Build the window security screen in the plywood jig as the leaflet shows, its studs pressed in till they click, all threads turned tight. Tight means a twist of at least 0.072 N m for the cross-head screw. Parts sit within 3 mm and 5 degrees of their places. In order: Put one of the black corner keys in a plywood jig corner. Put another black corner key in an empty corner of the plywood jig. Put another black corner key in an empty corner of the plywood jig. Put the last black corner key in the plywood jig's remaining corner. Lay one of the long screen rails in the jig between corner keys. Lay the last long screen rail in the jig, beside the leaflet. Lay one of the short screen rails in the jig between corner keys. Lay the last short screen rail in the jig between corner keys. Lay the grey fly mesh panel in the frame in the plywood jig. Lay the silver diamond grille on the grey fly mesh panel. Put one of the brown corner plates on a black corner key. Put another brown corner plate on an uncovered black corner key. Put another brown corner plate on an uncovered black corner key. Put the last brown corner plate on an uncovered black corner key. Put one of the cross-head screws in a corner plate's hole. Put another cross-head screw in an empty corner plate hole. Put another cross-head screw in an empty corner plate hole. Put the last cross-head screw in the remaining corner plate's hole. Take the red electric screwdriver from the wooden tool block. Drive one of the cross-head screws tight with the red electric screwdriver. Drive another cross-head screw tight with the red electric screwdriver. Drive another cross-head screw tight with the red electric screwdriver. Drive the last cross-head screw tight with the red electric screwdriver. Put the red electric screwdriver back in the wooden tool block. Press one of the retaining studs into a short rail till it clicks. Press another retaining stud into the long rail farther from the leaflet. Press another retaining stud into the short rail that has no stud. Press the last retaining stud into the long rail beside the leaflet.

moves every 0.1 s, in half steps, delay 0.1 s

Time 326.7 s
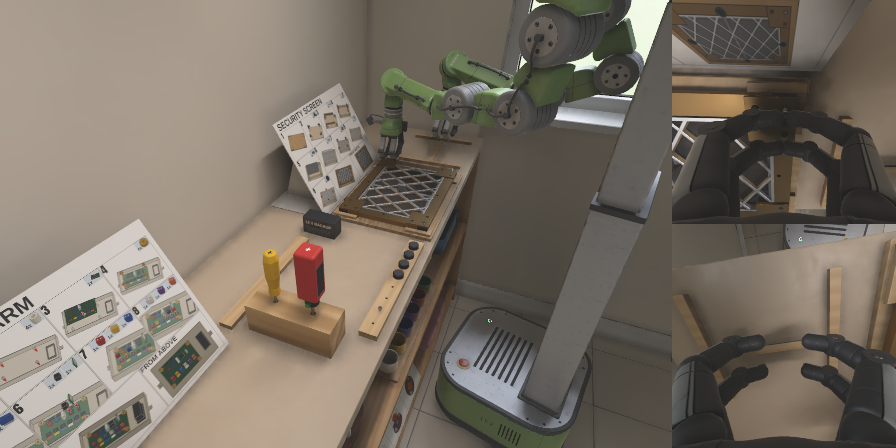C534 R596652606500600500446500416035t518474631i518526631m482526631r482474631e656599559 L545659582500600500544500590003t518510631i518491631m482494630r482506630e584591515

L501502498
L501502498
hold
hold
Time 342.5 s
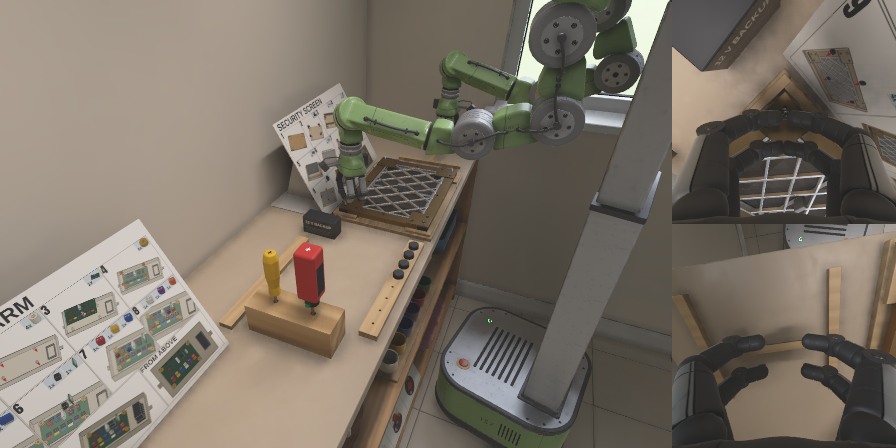C534 R596652606500600500446500416035t518474631i518526631m482526631r482474631e656598559 L509658512500600500467500595003t518510631i518491630m482494630r482506630e580598482

L501504498
hold
L503502499
hold
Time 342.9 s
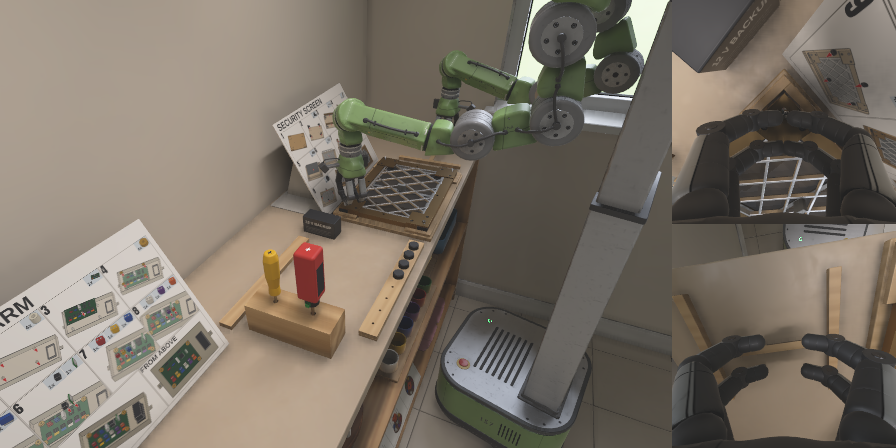C534 R596652606500600500446500416035t518474631i518526631m482526631r482474631e656598559 L508658512500600500467500595003t518510631i518491630m482494630r482506630e580598482

hold
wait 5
L502500501
L502502501
L503502499
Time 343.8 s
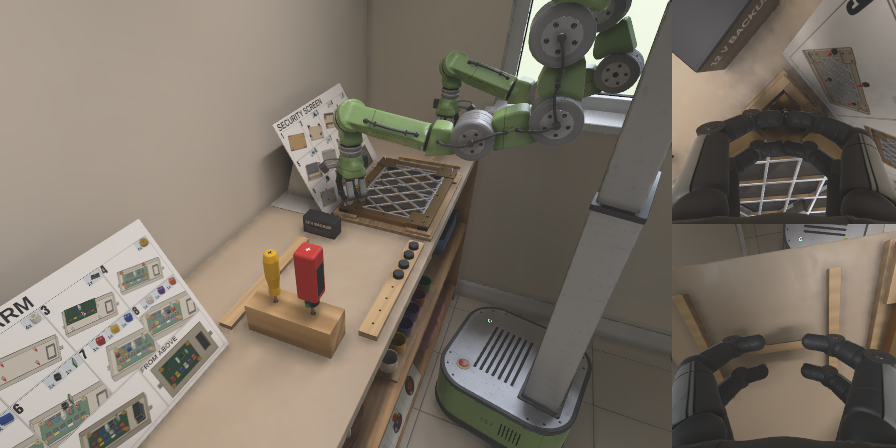C534 R596652606500600500446500416035t518474631i518526631m482526631r482474631e656598559 L508659512500600500467500594003t518510631i518491630m482494630r482506630e580598482

L503502499
hold
hold
hold
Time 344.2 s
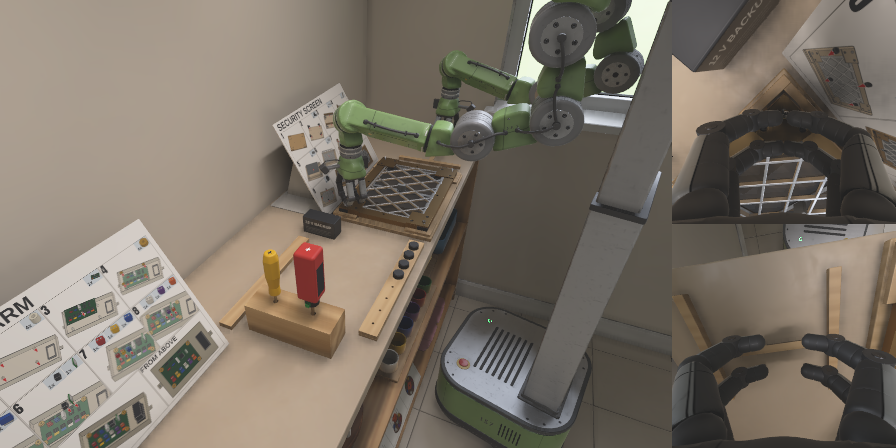C534 R596652606500600500446500416035t518474631i518526631m482526631r482474631e656598559 L509660512500600500467500594003t518510631i518491630m482494630r482506630e580599482

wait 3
L503502499
hold
L503502499
L501502498t500497498i500504498m500503498r500497498
Lt500499499i500502499m500501499r500499499
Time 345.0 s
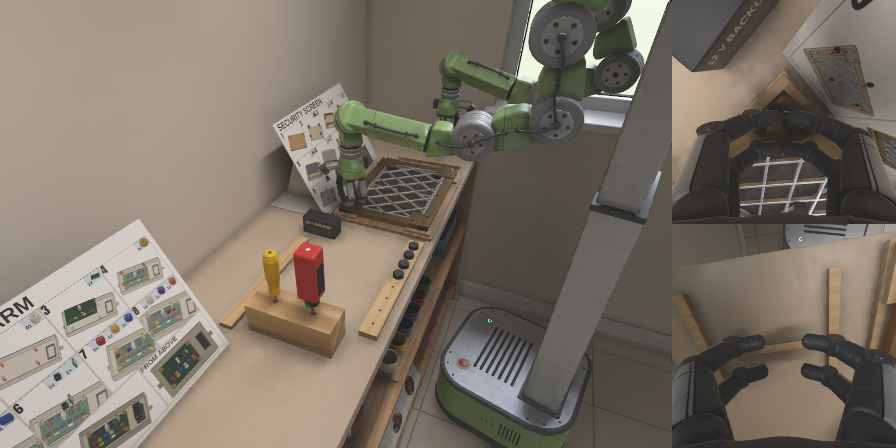C534 R596652606500600500446500416035t518474631i518526631m482526631r482474631e656598559 L509660512500600500467500594003t518510630i518491631m482494630r482506630e580599482

Lt500501500i500500499m500499500r500501500
Lt500502500i500499499m500499500r500501500
L502498501t500503500i500498500m500498500r500502500
Lt500503500i500497500m500497500r500503500
Lt500506500i500494500m500493500r500507500
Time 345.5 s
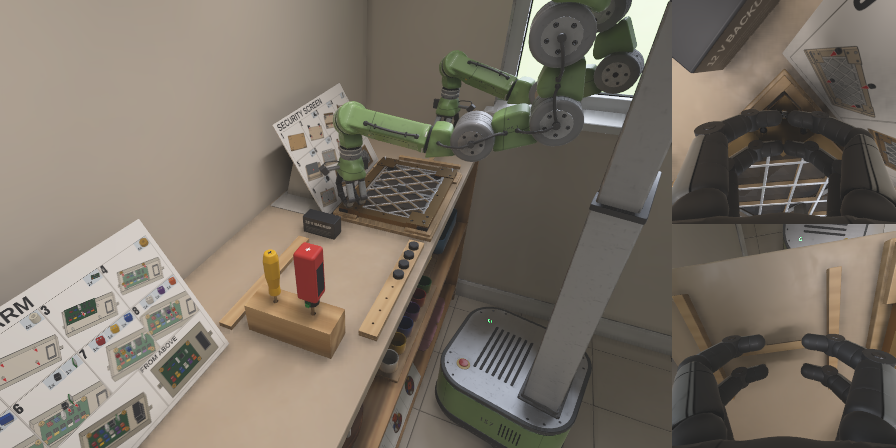C534 R595652606500600500446500416035t518474631i518526631m482526631r482474631e656598559 L509660512500600500467500594007t518512630i518489630m482492630r482508630e580599482

Lt500504500i500495500m500493500r500507500
Lt500502500
Lm500497501r500503501
hold
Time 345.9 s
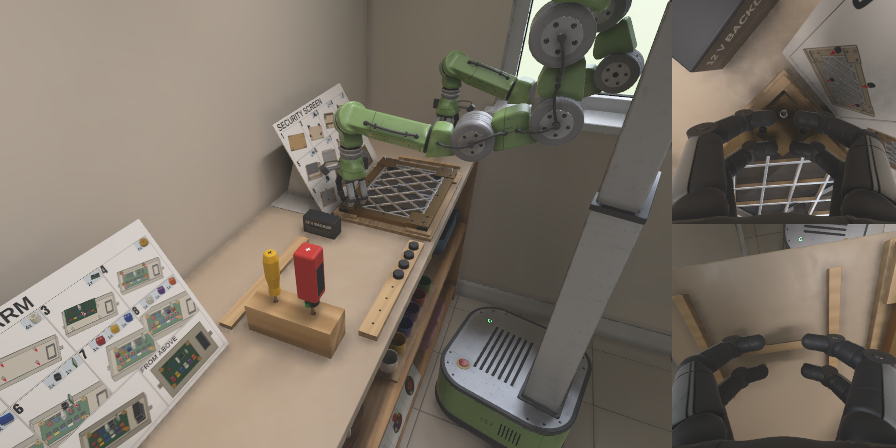C534 R596652606500600500446500416035t518474631i518526631m482526631r482474631e656598559 L509660512500600500467500594016t518516630i518484630m482485630r482515630e580599482

hold
L503482499
L503466499
L501460498
L501462498
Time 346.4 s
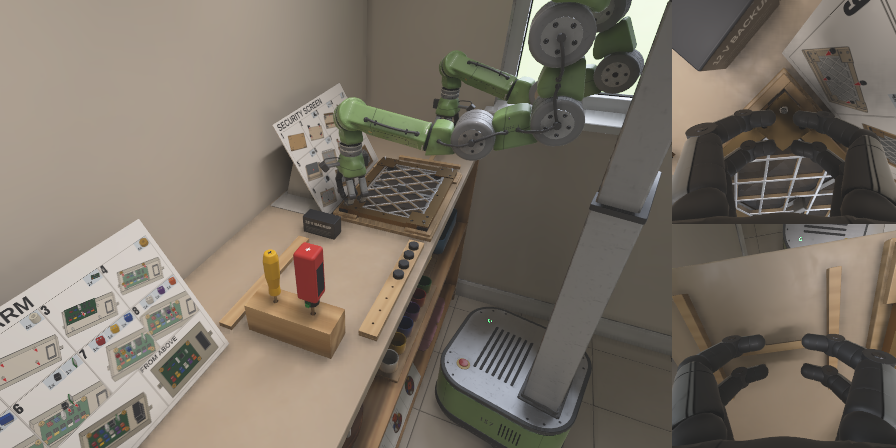C534 R595652606500600500446500416035t518474631i518526631m482526631r482474631e656598559 L509656512500600500467500595016t518516630i518484630m482484631r482516631e580597482

L500476500
L502490501
hold
hold
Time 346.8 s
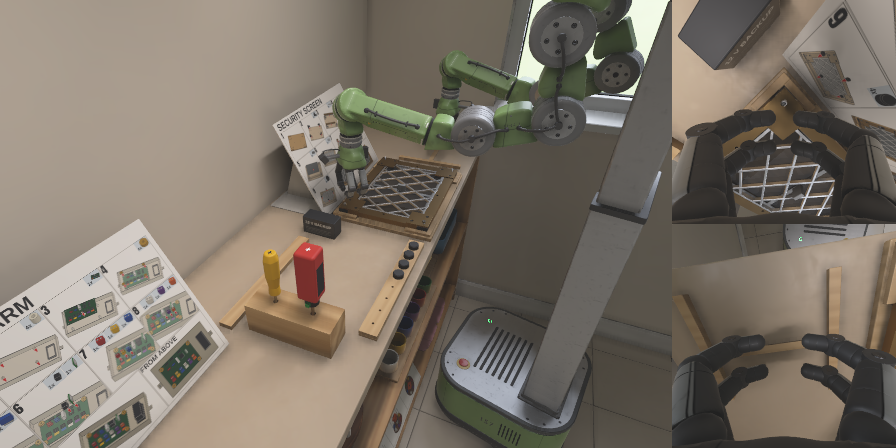C534 R596652606500600500446500416035t518474631i518526631m482526631r482474631e656598559 L509652512500600500467500594016t518516630i518484630m482484631r482516631e580596482

hold
Lt500507506i500494506m500493506r500507506
Lt500523516i500476516m500475516r500525516
Lt500540517i500461517m500460517r500540517
Lt500547509i500454510m500455510r500545510
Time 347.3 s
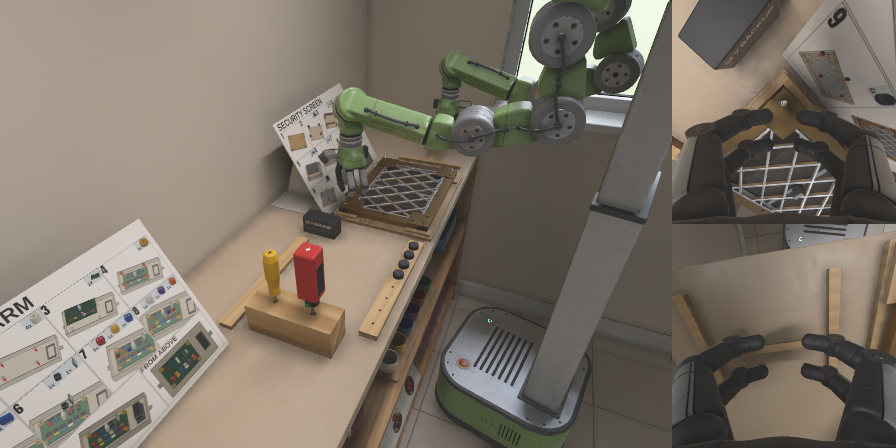C534 R596652606500600500446500416035t518474631i518526631m482526631r482474631e656598559 L509652512500600500467500594045t518531642i518470642m482470642r482530642e580596482

Lt500531502m500469502r500531502
Lt500519498i500479498m500479498r500521498
Lm500490498r500510498
hold
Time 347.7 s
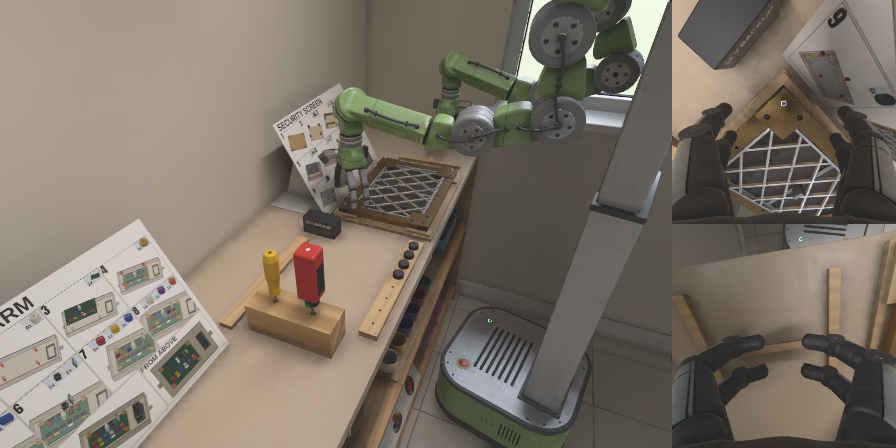C534 R596652606500600500446500416035t518474631i518526631m482526631r482474631e656598559 L509652512500600500467500594126t518572648i518429648m482428648r482571648e580596482

L501496498t500495499i500502499m500502499r500498499
L501478494t500489500i500508500m500508500r500492500
L500454489500496500500t500487500i500511500m500511500r500489500
L497434472500490500500t500490500i500511500m500511500r500489500
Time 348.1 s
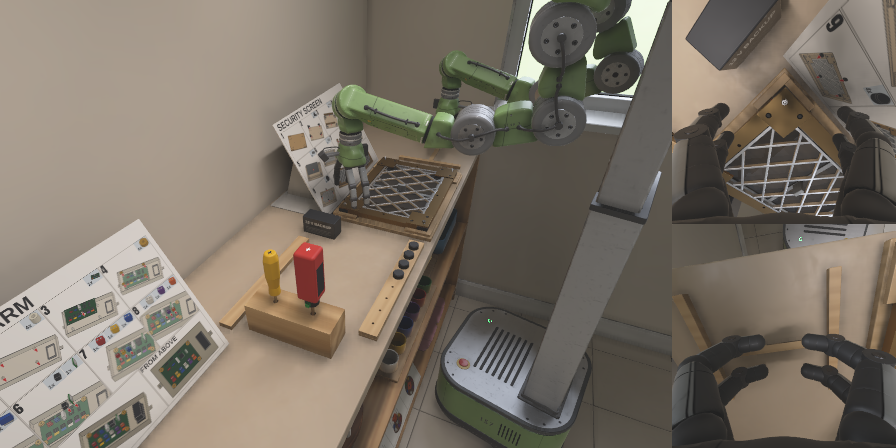C534 R595652606500600500446500416035t518474631i518526631m482526631r482474631e656598559 L508647511500600500466500594113t518563647i518434647m482434647r482566647e580594482

L493424453500482500500t500494499i500510499m500510499r500490499
L489426436500474500500t500496499i500510499m500510499r500490499
L486432424498470499500t500496500i500511500m500510500r500489500
L486438415499466497500t500494500i500512500m500512500r500488500e481478478
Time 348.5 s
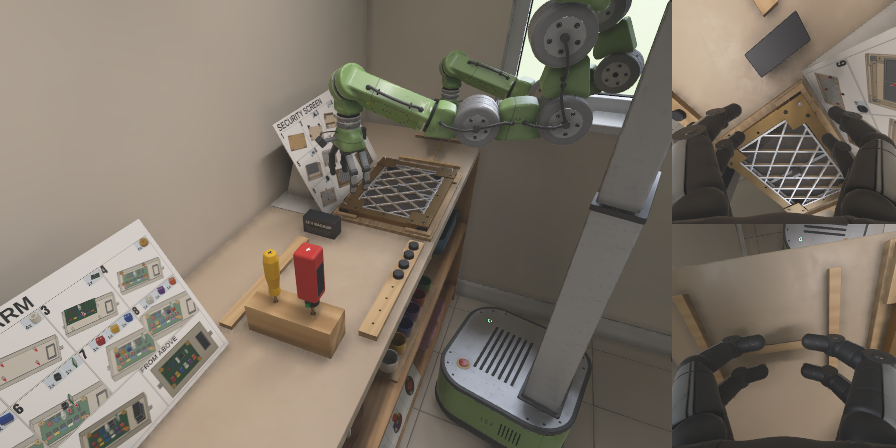C534 R596652606500600500446500416035t518474631i518526631m482526631r482474631e656598559 L506632498499600501450499587093t518556646i518447646m482447647r482553647e579587478

L484444409499464497500t500493500i500512500m500512500r500488500e478488477
L483452407498464499500t500492500i500512500m500512500r500488500e478482475
L481456406498464499500t500492500i500511500m500512500r500489500
L484462405498462499500t500492500i500505500m500505500r500495500
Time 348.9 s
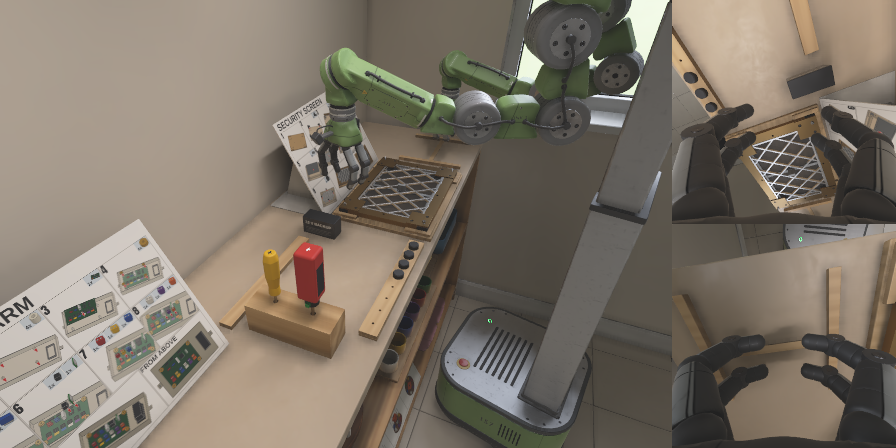C534 R595652606500600500446500416035t518474631i518526631m482526631r482474631e656598559 L502621478500600501429500570069t518547647i518461647m482461647r482539647e575583472

L484466405498462499500t500492500i500505500m500505500r500495500
L484468405500464500500t500491500
L483468407499464502500t500498500i500505499m500506499r500495499
L485472408497464501500t500495499i500511498m500511498r500489498
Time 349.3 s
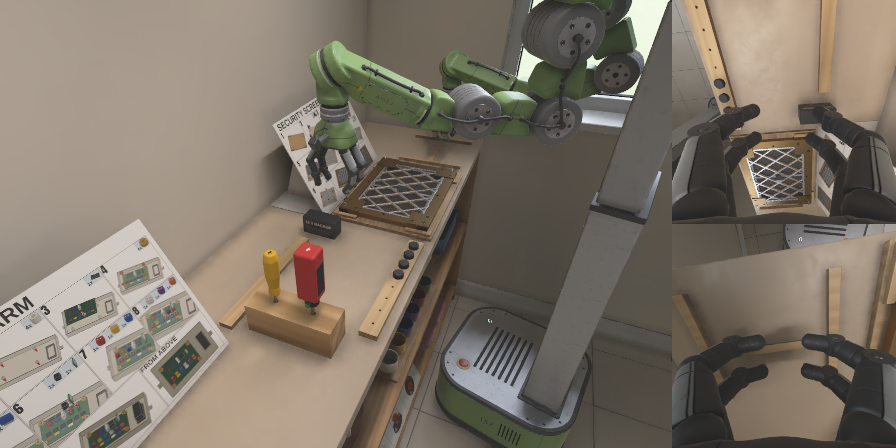C534 R596652606500600500446500416035t518474631i518526631m482526631r482474631e656598559 L498614458500600501412499548055t518537647i518466646m482466647r482534647e570578465

L485474408498464499500t500497500i500499500m500499500r500501500
L485476408500464500500t500495500i500502500m500502500r500498500
L485478408499462502500t500499500i500495501m500495501r500505501
L485480408497462501500
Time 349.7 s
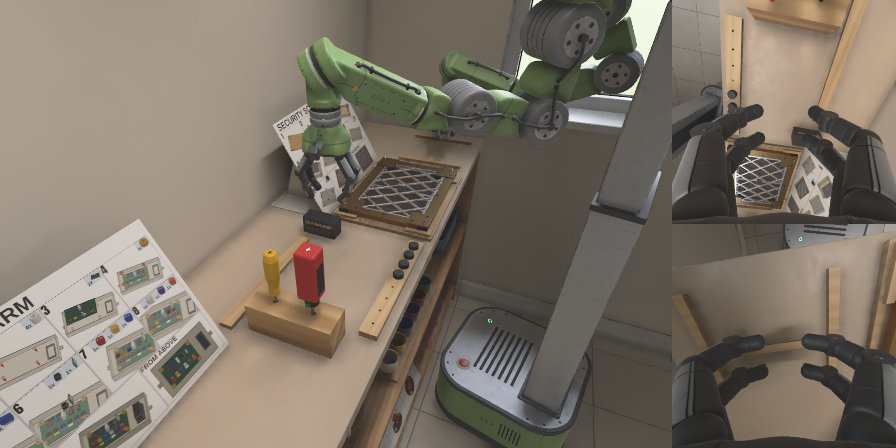C534 R595652606500600500446500416035t518474631i518526631m482526631r482474631e656598559 L494610438500600501402500522048t518533646i518469646m482469646r482531646e564573457

L485480408497464501500
L485482408497464501500m500498500
L485484408497464501500i500499500r500501500
L485486408499464502500
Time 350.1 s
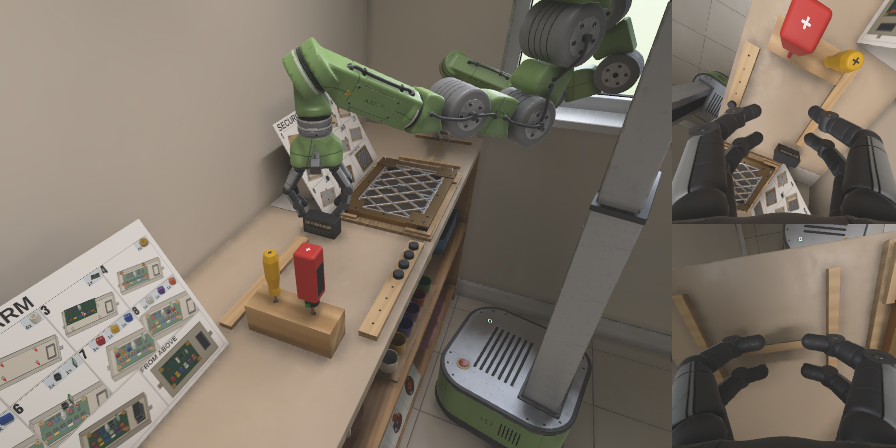C534 R595652606500600500446500416035t518474631i518526631m482526631r482474631e656598559 L490606417501600500400501494052t518534646i518467646m482466646r482533647e556569446

L486490410499464502500
L486494419497466503500
L487500431497472503500
L493508453498482504500
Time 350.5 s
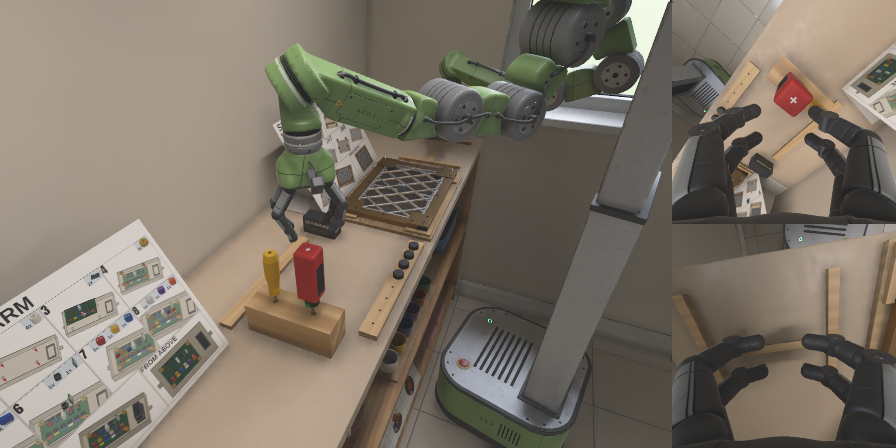C534 R595652605500600500446500416035t518474631i518526631m482526631r482474631e656598559 L487605399501600500405501470052t518534646i518466646m482466646r482534646e550567436

L497514477499490502500
L501512494
hold
hold
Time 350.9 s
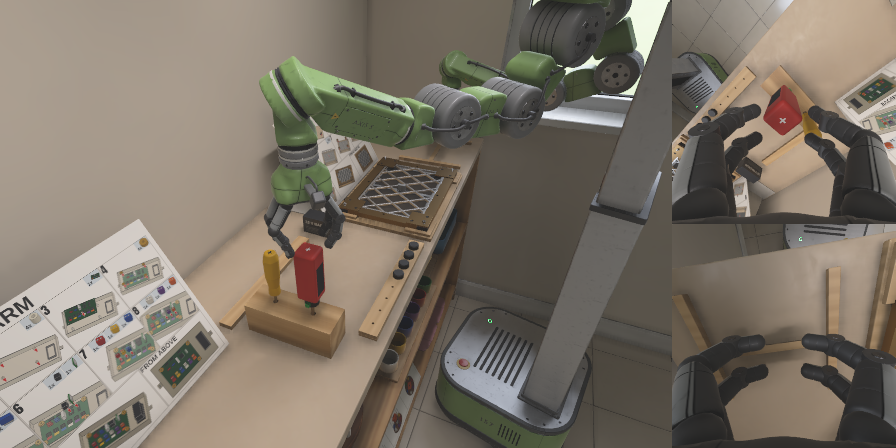C534 R595652606500600500446500416035t518474631i518526631m482526631r482474631e656598559 L486608396501600500406501466052t518534646i518466646m482466646r482534646e549568433

L504498502499500502500
hold
hold
hold
hold
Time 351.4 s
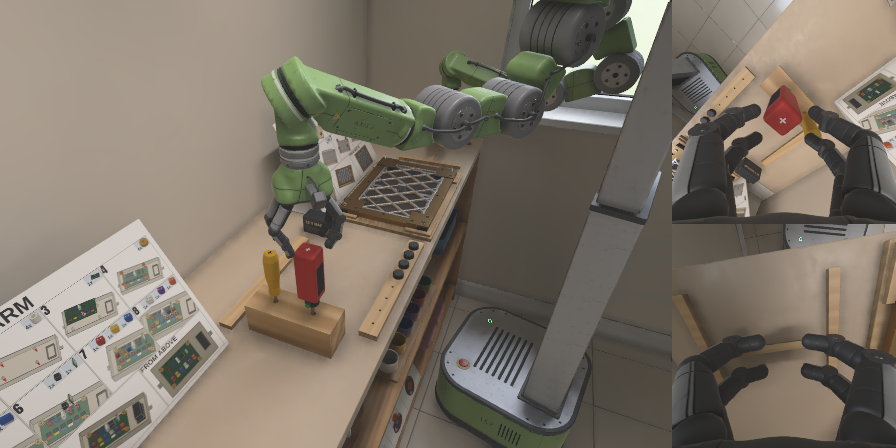C534 R595652606500600500446500416035t518474631i518526631m482526631r482474631e656598559 L486608396500600500406500466052t518534646i518466646m482466646r482534646e549569434

hold
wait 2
L505516504498500499500
L504538506e503524508
L504552506e507528508
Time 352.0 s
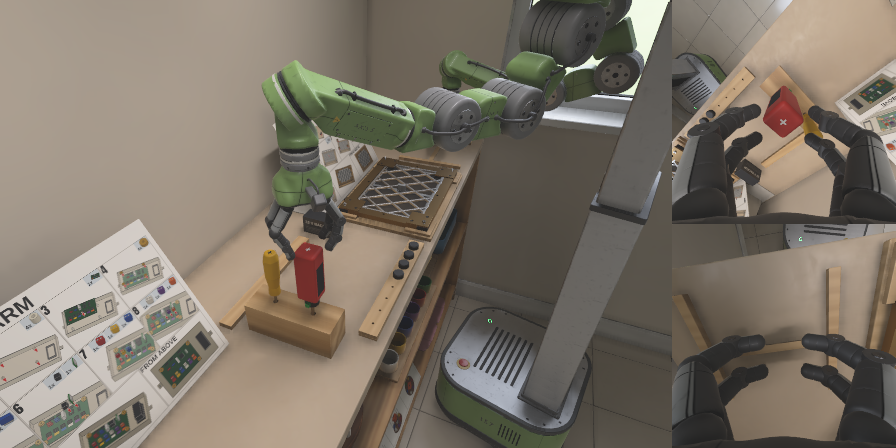C534 R596652606500600500446500416035t518474631i518526631m482526631r482474631e656598559 L486612397500600499406500466052t518534646i518466646m482466646r482534646e550571435

L504558502t500498500i500503500m500503500r500497500
L504560500t500496500i500505500m500505500r500495500
L503556499
L503544499t500496500i500504500m500504500r500496500
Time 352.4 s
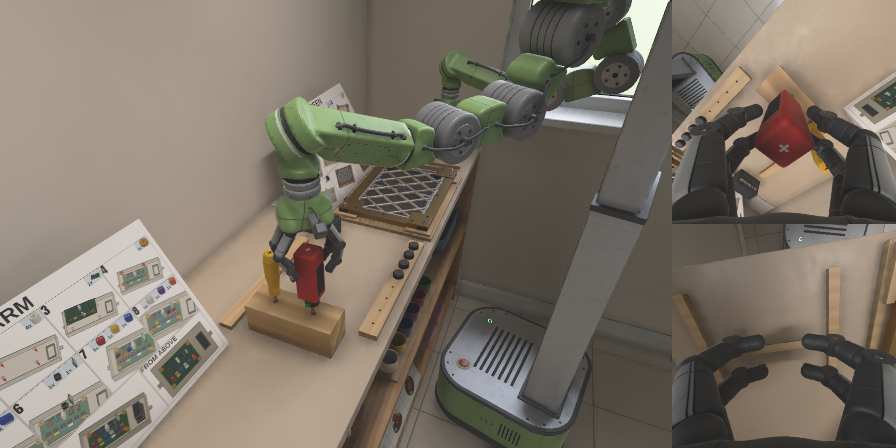C534 R595652606500600500446500416035t518474631i518526631m482526631r482474631e656598559 L486625397501600499406501466045t518531646i518470646m482470647r482530647e551579435

L504528500t500497500i500505499m500505499r500495499
L504514500t500489498i500516496m500516496r500484496
Lt500499500i500502500m500502500r500498500
Lt500501501i500496501m500496501r500504501
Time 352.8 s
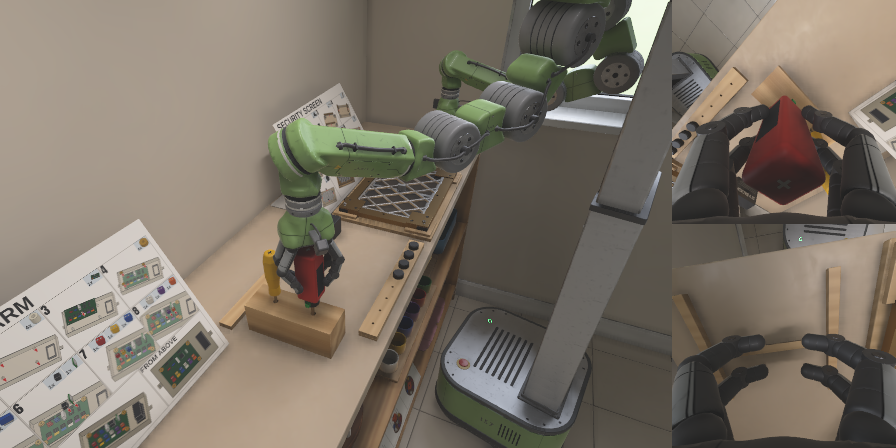C534 R595652606500600500446500416035t518474631i518526631m482526631r482474631e656598559 L486630397500600499406500466029t518524645i518479645m482480645r482521645e551581435

Lt500500501i500496502m500498502r500504502
Lt500492501m500507501
Lt500488500i500499500m500511500r500501500
Lt500494500i500502500m500505500r500498500
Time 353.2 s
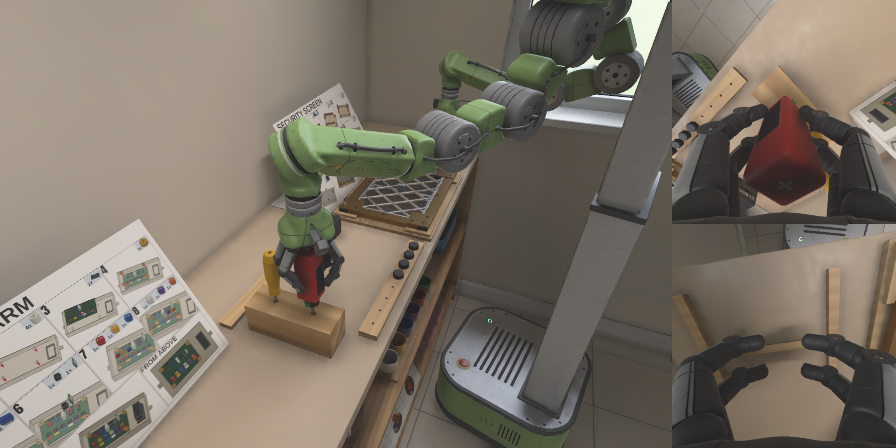C534 R595652606500600500446500416035t518474631i518526631m482526631r482474631e656598559 L486629397500600499406500466030t518521647i518474647m482480647r482526647e551581435

Lt500492496i500517495m500513494r500483495
L504498502t500483491i500531488m500527486r500469488
Lt500476487i500536481m500536479r500464481
Lt499478489i500528486m500531484r500471486
